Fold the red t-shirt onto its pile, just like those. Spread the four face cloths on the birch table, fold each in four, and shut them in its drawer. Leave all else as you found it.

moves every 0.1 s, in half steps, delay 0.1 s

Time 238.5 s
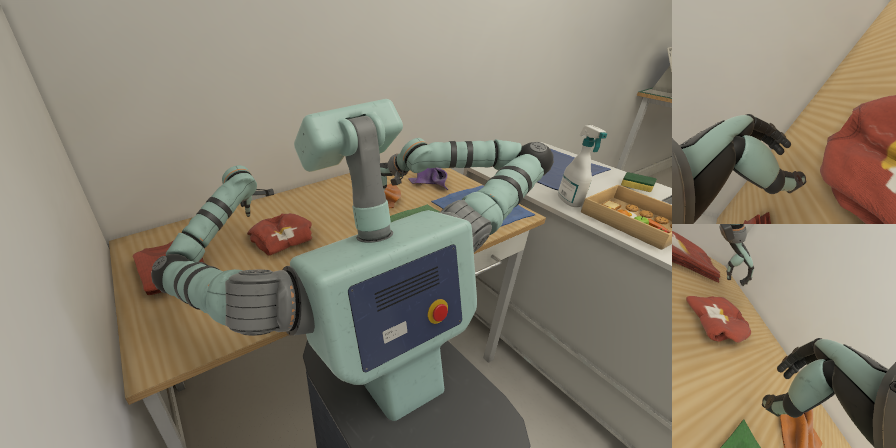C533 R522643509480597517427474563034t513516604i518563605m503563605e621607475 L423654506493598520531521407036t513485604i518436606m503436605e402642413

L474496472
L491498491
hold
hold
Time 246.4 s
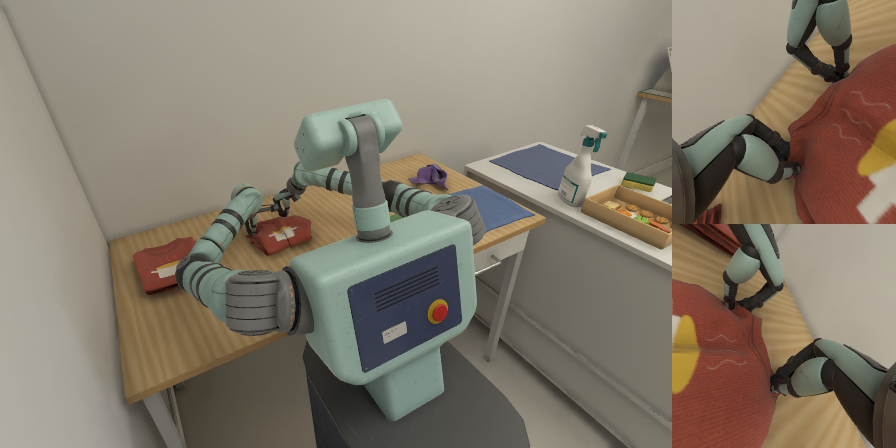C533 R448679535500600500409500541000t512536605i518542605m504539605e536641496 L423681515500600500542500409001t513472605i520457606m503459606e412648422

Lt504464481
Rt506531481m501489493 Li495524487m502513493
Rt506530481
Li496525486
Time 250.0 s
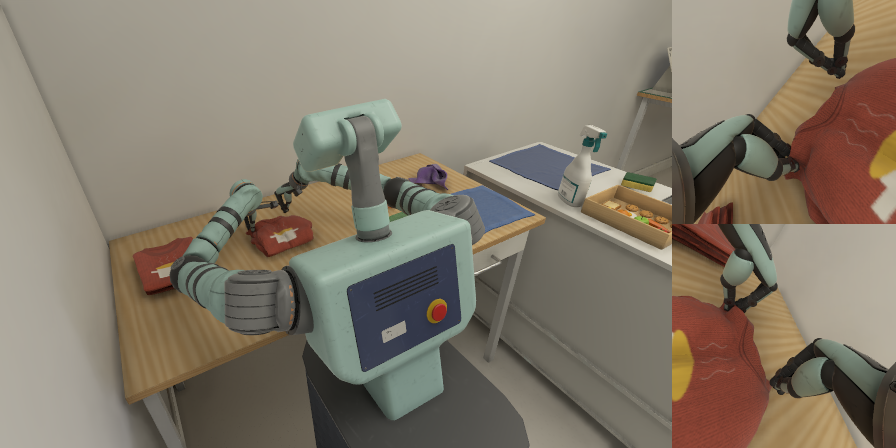C533 R450671533496600502410496544000t511540603i518538604m503538605e541640498 L424675513498600503540504408000t513469605i518457606m503461606e410647421

R519458483502504505500t502497501i500503501m500504500 L505456482506504501500
R518456480503504506500t501496501i501504502m500504501 L508456482506502501500
R519456479504504505500t500498500i501502501 L509456480505502503500
R519458479503506504500t500502498i500498499m500501500 L510458478505502503500e488482493
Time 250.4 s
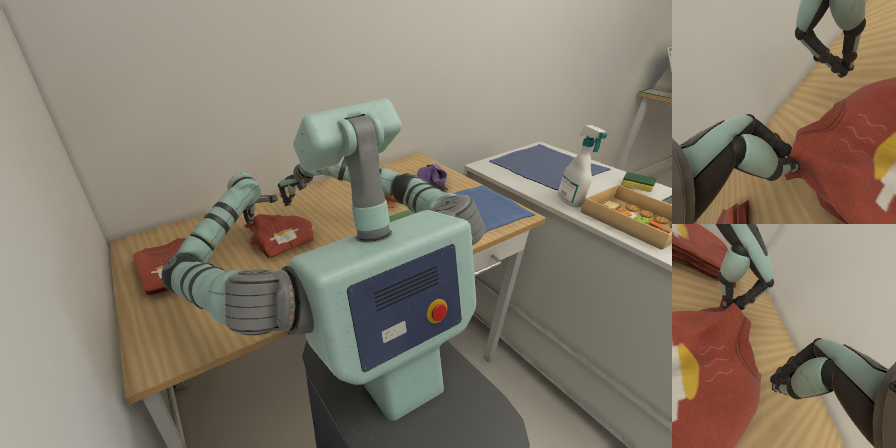C533 R454662530492600504412491547000t512537604i519543606m503541605e548638500 L425665509497600508538509408000t513469605i518458606m503461606e407645418

R519462479501504503500t500501499i500499500 L508462477503502502500
R517466478500504504500t500502499i500498500 L510464478503502502500
R515472481503504504500t500503499 L508468482503502502500
R513476485i500497499 L508476486504502500500
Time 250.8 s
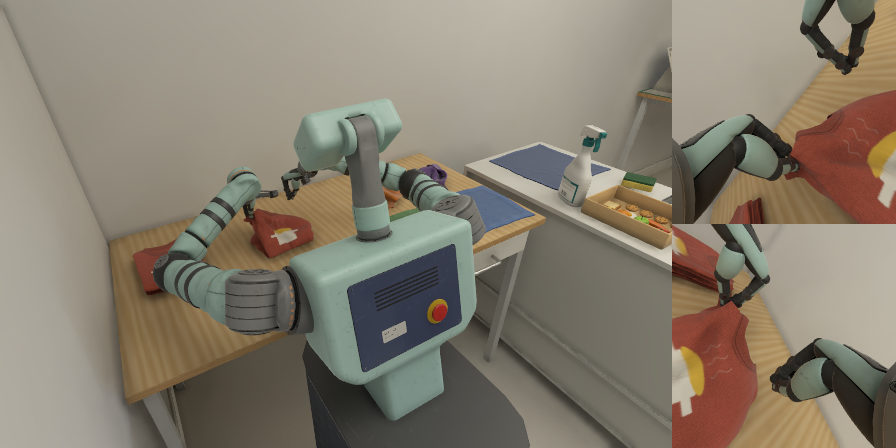C533 R458655525489599506414487550000t512537603i519543606m503541605e553635502 L427657505495599512536513408000t513469605i518458606m503461606e404641416

R509484491499500502500t500502499 L505486491
R502494497499500502500i500499500 L503494495500500500500
R501498498 L501496498
hold
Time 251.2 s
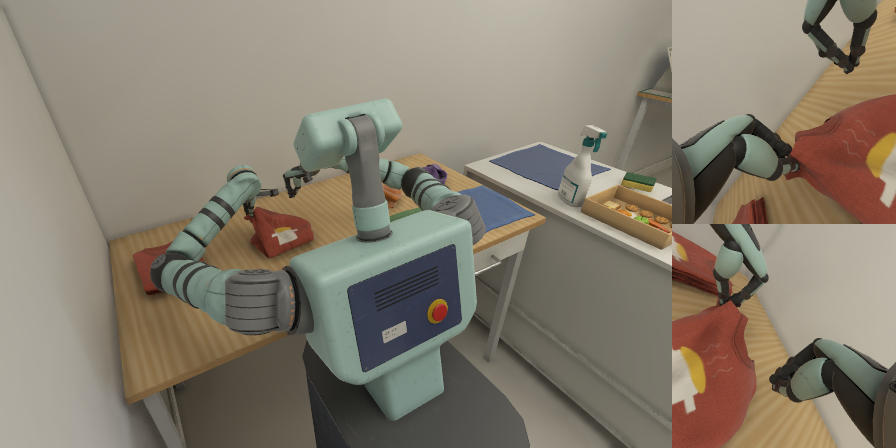C533 R459652524488599507415486550000t512537603i520542605m503541605e555634502 L428655503495599513536514408000t513469605i518458606m503461606e403641415

hold
hold
hold
hold
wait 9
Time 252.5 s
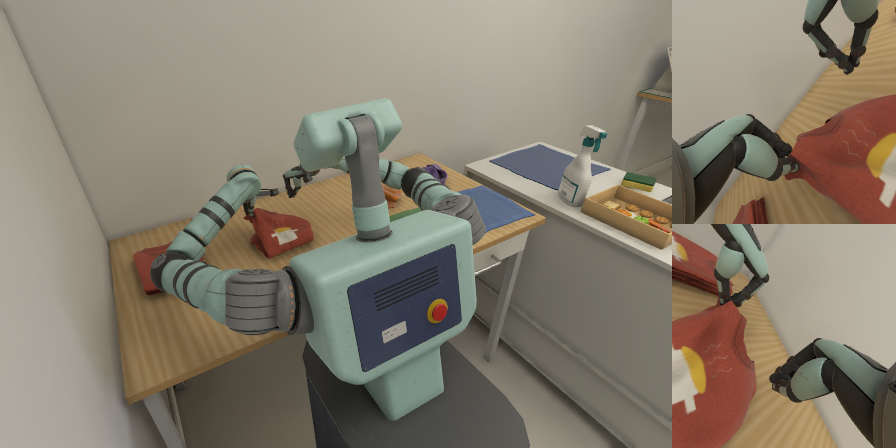C533 R459652524488599507415486550000t512538603i520542606m503541605e555634502 L428655503495599513536514408000t512469605i518458606m503461606e403640415

hold
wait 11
R508496502500494500500 L505484491
R516494509502486501500t499496501i500503501m499505501 L510472483502500501500
R522494514503480504500t499483502i500515502m499514502 L514464478
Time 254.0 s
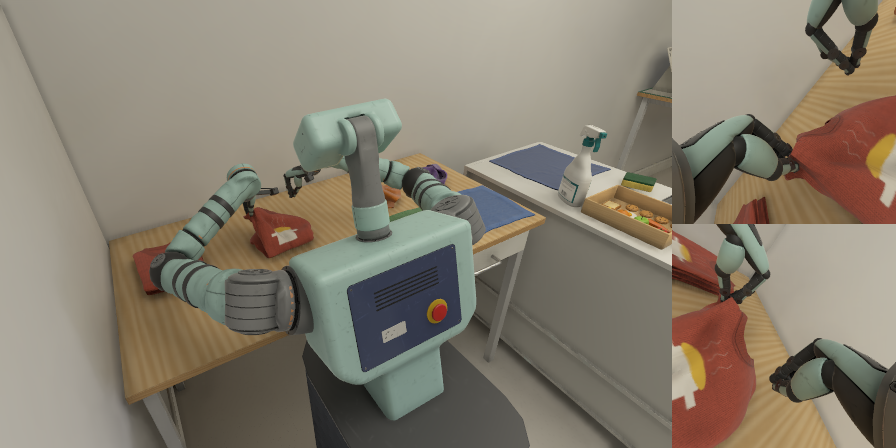C533 R460652525487599506413486547000t512538603i520543606m503541605e555634502 L428653502495599513535514408000t512469605i518458606m503461606e403640415

R525494516503478504500t499474501i501523501m499523502 L518460476502498501500
R529496518501476503500t500476500i500519500m500521500 L520458472503498502500
R529496518501472503500i499515498m501515499 L522458469503500502500
R529496518501472503500i498508498 L524460465502500501500
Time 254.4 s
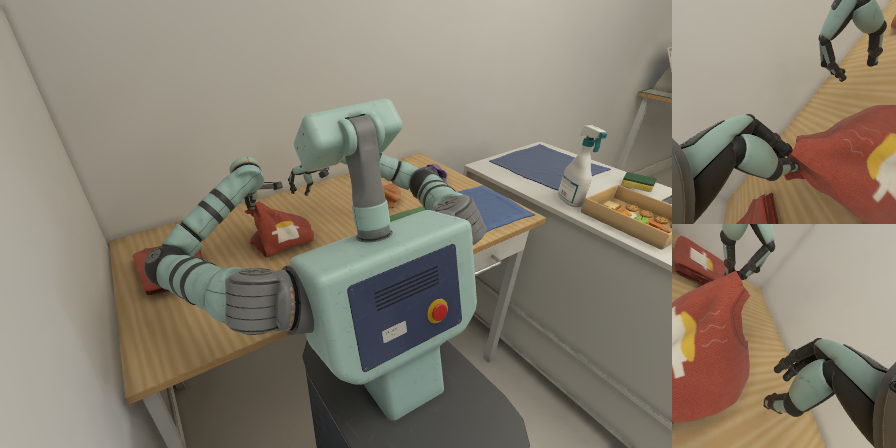C533 R465652529484599505406483531036t511514604i520562607m502563607e561636502 L432645497494599516536517408000t512469605i518458606m503461606e401636415

R530496519503474504500t501498500m501503499 L524460465502500501500
R529498518501474503500 L526464466502500501500
R527498517501476503500i499500499 L527468469503500502500
R523498515501480503500 L523472472
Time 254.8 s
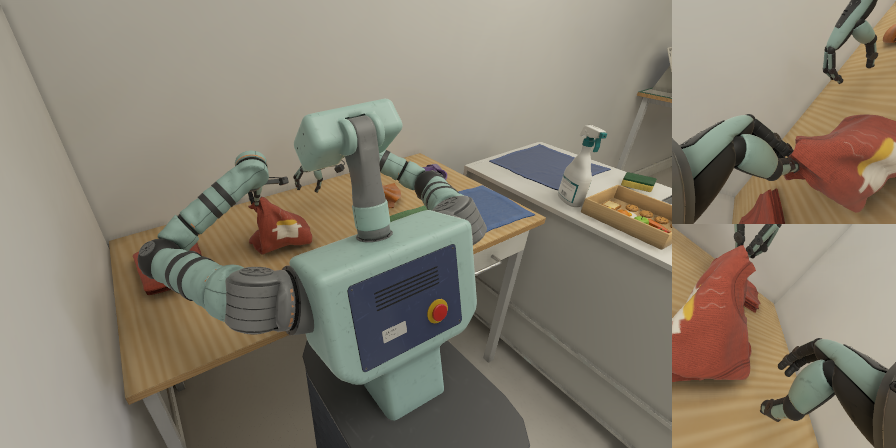C533 R471652533481598502403481511045t512510604i518568606m503568605e565637502 L438638490492598518536519409000t512469605i518458606m503461606e400630414

R518498512501484503500t501501500 L518478476
R510496506500490500500 L511488485500500500500
hold
L499496497
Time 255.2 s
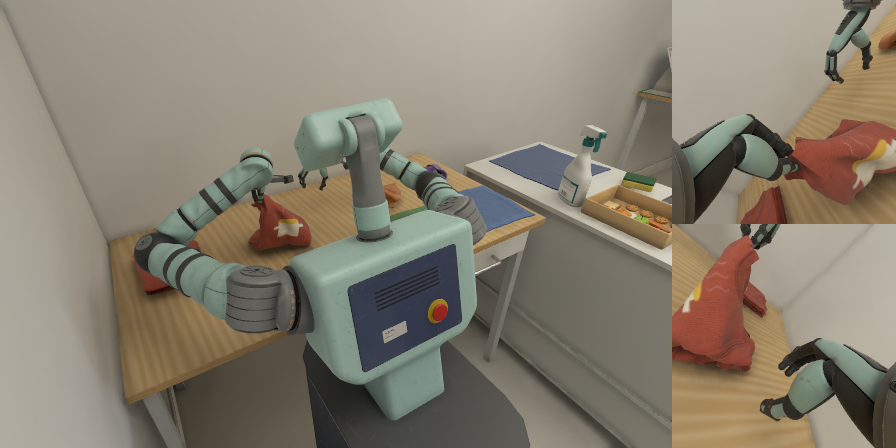C533 R475652536479598500402479501044t512511604i518567605m503568605e565638502 L441634486492598519536521409000t512469605i518458606m503461606e399626414

hold
hold
hold
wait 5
R491494495501496498500
